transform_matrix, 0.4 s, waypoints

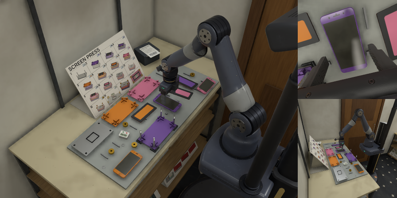R 484 -89 69, 0 -1 -100, 0 -100 1, 81. Base. Camera -93 852 1153, 42 -57 -71, -80 -60 -1
matrix: 1.000 -0.003 0.004 0.484 -0.003 -1.000 -0.005 -0.089 0.004 0.005 -1.000 0.069; gripper: 0.081
base: 0.000 0.000 0.000

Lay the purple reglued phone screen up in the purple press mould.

matrix: 1.000 -0.003 -0.003 0.485 -0.003 -1.000 0.001 -0.089 -0.003 -0.001 -1.000 0.032
